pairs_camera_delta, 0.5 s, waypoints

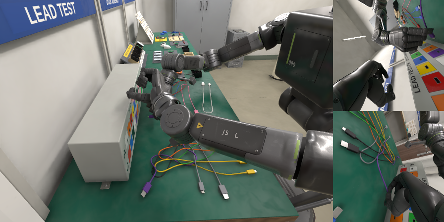R -46 24 678, -46 75 48, 4 56 -83, 0, tips 17 40 107, 19 51 108, 7 45 63, -11 43 56, -22 42 51. L -102 -77 514, -91 -23 35, -41 69 -60, 9, tips 18 -30 107, 18 -64 108, 6 -44 74, -10 -41 66, -21 -39 59. Base. Camera 431, -2 -83 -56

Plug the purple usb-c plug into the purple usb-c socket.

R: position x=-6 y=+7 z=-8 rotation rx=-0.1 ry=+0.0 rz=+0.2 thumb thumb_x=+3 thumb_y=+16 thumb_z=-11 index index_x=+4 index_y=-15 index_z=-11 middle middle_x=+0 middle_y=+0 middle_z=+0 ring ring_x=+0 ring_y=+0 ring_z=+0 little little_x=+1 little_y=-1 little_z=+1 | L: position x=+0 y=+0 z=+0 grip=-1 thumb thumb_x=+0 thumb_y=-1 thumb_z=+0 index index_x=+0 index_y=+1 index_z=-1 middle middle_x=+0 middle_y=+0 middle_z=+0 ring ring_x=+0 ring_y=+0 ring_z=+0 little little_x=+0 little_y=+0 little_z=+0 | base forward=+0 left=+0 turn_left=+0.0
